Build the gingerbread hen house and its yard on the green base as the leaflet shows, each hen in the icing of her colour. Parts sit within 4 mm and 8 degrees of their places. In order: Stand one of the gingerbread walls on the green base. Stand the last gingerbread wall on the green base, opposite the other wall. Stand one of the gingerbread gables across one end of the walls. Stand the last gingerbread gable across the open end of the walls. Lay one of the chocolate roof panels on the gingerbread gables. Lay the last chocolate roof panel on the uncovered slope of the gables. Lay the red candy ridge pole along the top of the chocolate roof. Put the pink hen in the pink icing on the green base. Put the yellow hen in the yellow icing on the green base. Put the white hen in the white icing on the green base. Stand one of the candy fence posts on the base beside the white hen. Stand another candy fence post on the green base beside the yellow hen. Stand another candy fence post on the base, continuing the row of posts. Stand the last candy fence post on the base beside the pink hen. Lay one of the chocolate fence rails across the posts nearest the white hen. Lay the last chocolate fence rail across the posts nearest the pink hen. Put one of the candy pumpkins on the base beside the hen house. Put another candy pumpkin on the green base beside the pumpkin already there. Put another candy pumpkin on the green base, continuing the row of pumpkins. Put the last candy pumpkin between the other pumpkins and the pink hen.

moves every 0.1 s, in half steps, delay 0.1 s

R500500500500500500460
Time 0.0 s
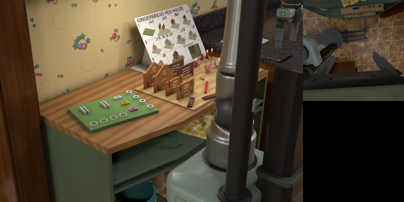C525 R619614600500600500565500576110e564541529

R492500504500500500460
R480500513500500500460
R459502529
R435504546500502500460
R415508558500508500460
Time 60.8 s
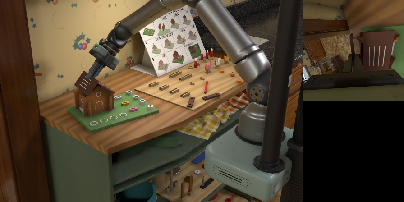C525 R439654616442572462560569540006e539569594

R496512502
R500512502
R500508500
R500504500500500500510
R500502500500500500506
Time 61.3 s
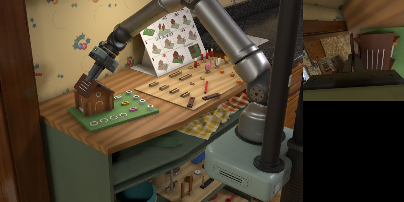C525 R439657617442572462560569540006e538570595

hold
hold
hold
hold
hold
R504496502
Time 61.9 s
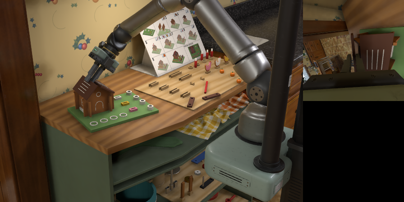C525 R439657617442572462560569540012e538570595

R508490504
R514482508
R516478512
R520474515
R524474515
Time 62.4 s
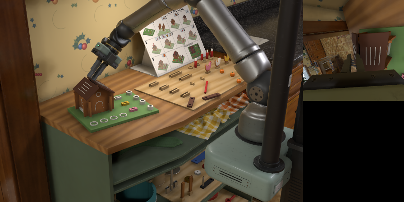C525 R443652619442572462560569540012e541567595

R526480515
R532492515500500500512
R553504525500504494500
R577512536500508488500
R593522544499512480500
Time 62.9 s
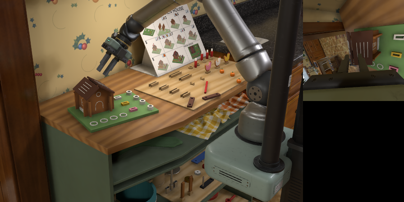C525 R456651626444575464564567538024e548563595

R603528549499516474500
R605528547501518474500
R605528547503518474500
R605530549503518474500
R603532549503518474500
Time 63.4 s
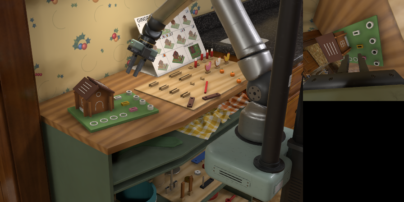C525 R485659639458587473584548526024e554559593

R603532549503520474500
R605530549503520474500
R605530549505520476500
R605530547507522476500e500502502
R603530549507522476500
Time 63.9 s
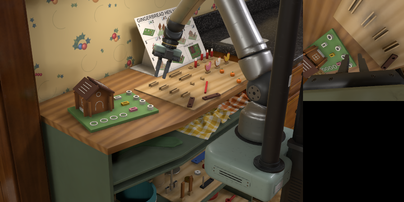C525 R515667653475596484596526509024e557558594

R603530549507522478500
R605530551509522478500
R605528549511520478500
R603530547511520480500
R599532545510520482500
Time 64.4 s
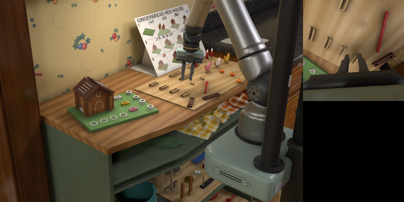C525 R544676667493600496599506490024e557561599

R585532540508514488500
R567530532506508492500
R545522521
R524516511
R510510504
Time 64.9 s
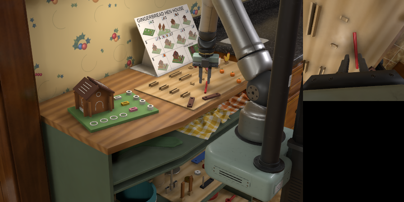C525 R560683674500600500598500483024e559565606

hold
hold
hold
R504508500
R506518500
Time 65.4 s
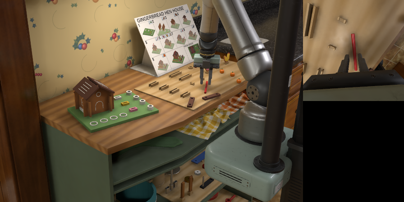C525 R560684674500600500599500483024e559566606

R504524500
R502522500
R500512500
hold
hold
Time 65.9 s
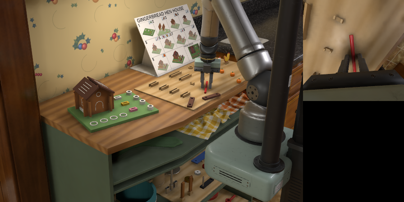C525 R561688674500600500599500483024e559567608

R500500500500500500476
hold
hold
hold
R500494500
R500486500
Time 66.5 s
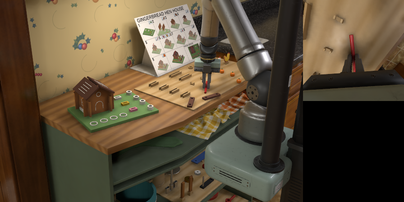C525 R561688674500600500599500483009e559567608

R500476502
R500470502
R500476500
hold
hold
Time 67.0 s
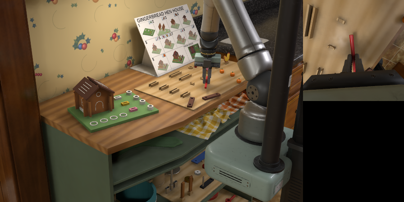C525 R561682674500600500599500483009e559565605

R500500500
hold
R494496498
R484488492
R461478481500498500500
R435470470500494500500
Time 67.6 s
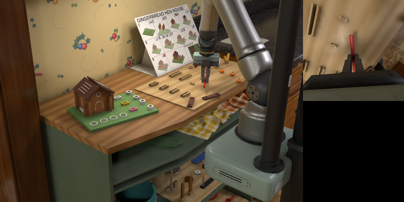C525 R557679672500600500599500483009e558563603

R413466460500488500500
R401466453500482500500
R397468451500478500500
R395468451498478500500
R393468451498478500500e469494457
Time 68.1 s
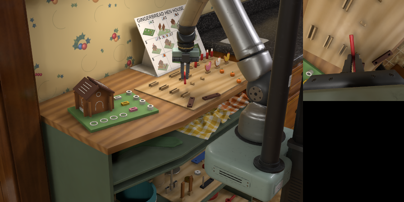C525 R530670660500600500600500500009e552558590

R393470451500478500500e469496461
R393470449500478500500
R395470451500476500500
R395470451500476500500
R393470449500478500500
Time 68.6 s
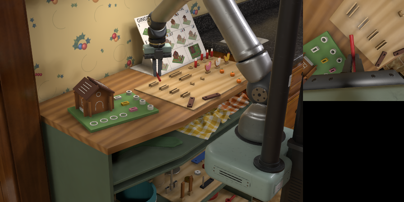C525 R500661646500600500597500523009e544558581

R395470451500478500500
R395472451498478502500
R393472451498478502500
R393472449500478500500
R393476449500478500500
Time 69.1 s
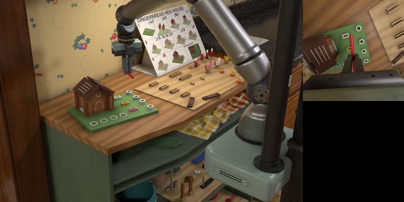C525 R470653632500600500590500543009e534563576

R393482451500478502500
R403492454500482502500
R417504460500490500500
R441514472500494500500
R468520485
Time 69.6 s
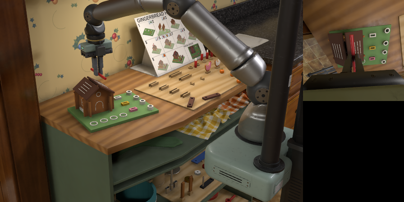C525 R446652620501600500584499555009e521574575

R488516494
hold
hold
hold
hold
R496504500
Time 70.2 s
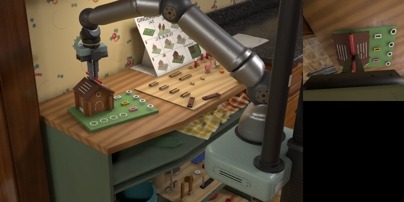C525 R444654620500600500583500555009e520576575

R492508500
R494512500
R498512500
R500508500
R500504500500500500510
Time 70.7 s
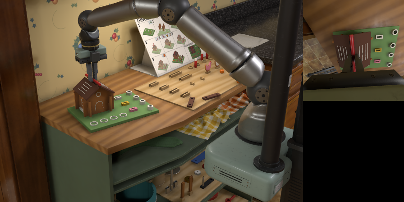C525 R443657620500600500583500555009e519577575

R500502500
hold
hold
R500498500
R502484500
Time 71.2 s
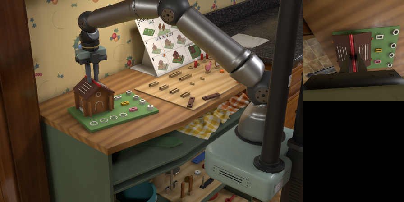C525 R443657620500600500583500555019e519577575

R508470506
R535466529500504500500
R563472554500508500503
R584484570500518500500
R592496576500526500500e538470515
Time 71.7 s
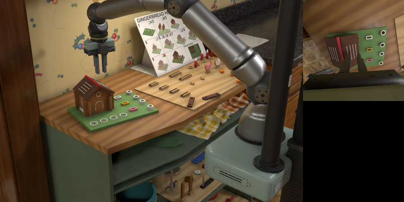C525 R456650630500600500587500549022e527570578

R596506580500530500500
R596512578500532500500
R596514578500532500500
R594516580500532500500
R596516580500532498500
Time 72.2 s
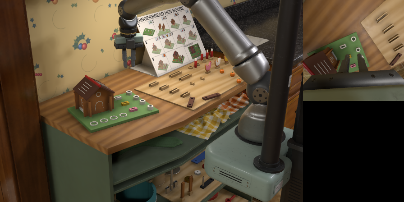C525 R482653652499600500598501520022e536565585

R596516580500532498500
R594516578500532500500
R594518578500532500500
R596518578500532500500
R596516580502534500500
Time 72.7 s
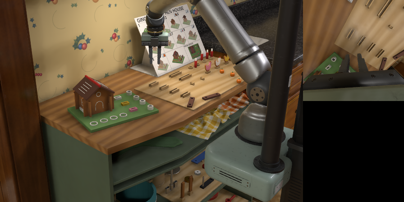C525 R509658674500600499599500489022e543567596

R594514578502532500500
R594516578500532500500
R596516580500532500500
R596518580500532500500
R594518578500532500500
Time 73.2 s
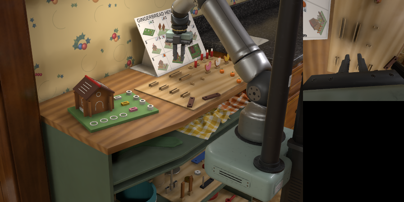C525 R536662696500600500591500459022e550575611

R594518578500532500500
R594520578502530500500
R592520576502528500500
R582522564500520500500
R565522550500510500500
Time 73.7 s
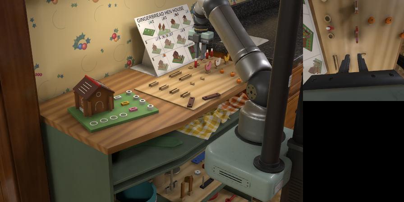C525 R561668716500600499577500436022e562590628

R541520535
R523516521502502500500
hold
R502502502
hold
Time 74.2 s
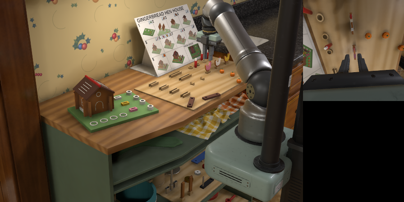C525 R567671721500600500576500434022e567596632

hold
R504506500500498500500
R506514502
R504528502500498500500
R500540500e490516504
R500544498
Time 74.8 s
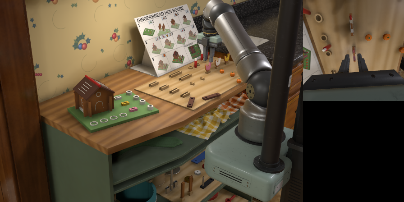C525 R568676722500600500576500436022e566598633

R500542500
R500530500
R500518500
R500508500
hold
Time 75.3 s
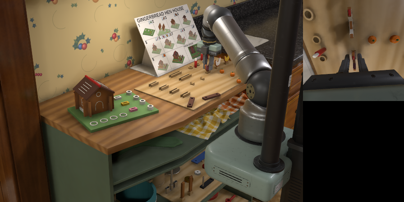C525 R568684722500600500577500436022e565601634

hold
R500498500500500500478
hold
hold
hold
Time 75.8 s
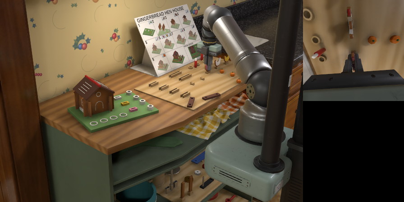C525 R568684722500600500577500436005e565601634

R500498500
R500490500
R500482500
R500474500
R500472500
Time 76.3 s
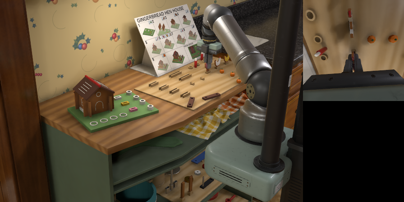C525 R568680722500600500577500436004e566600634

R500482500
hold
hold
R492494488
R479488475
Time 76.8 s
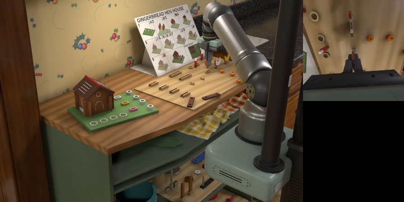C525 R568678721500600500576500436004e565598633

R459486453
R442490429500504498500
R430492414500506498500
R424494408498508500500
R422496406498508500500
